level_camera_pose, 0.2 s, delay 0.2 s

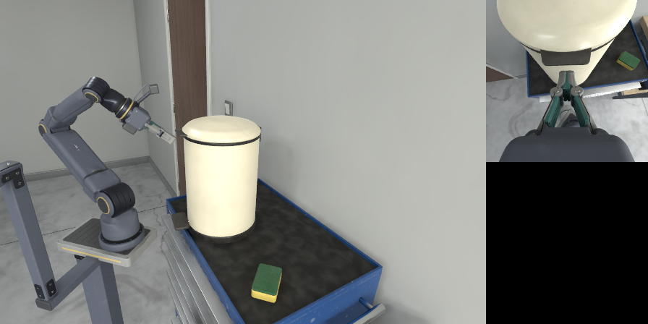R -214 251 792, 70 64 31, 39 1 -92, 0. Camera 589, 1 38 93, 100 -3 0
R447563448570564531539501408000

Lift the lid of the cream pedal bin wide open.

R451553450571563531539501408000
